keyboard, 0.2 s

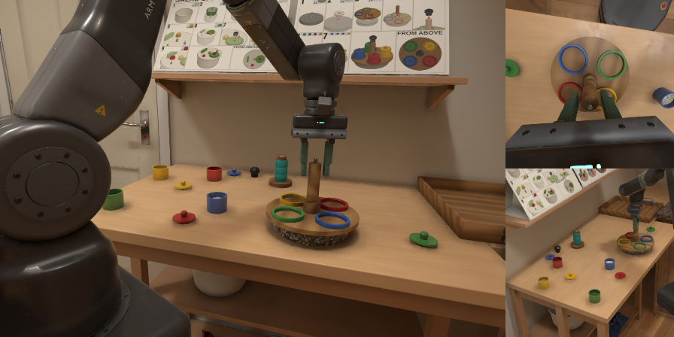R 143 165 637, 0 100 0, -100 0 4, 38. Base. Camera 1168, 1 25 97, 100 -3 0

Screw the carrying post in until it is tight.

> s1 q22
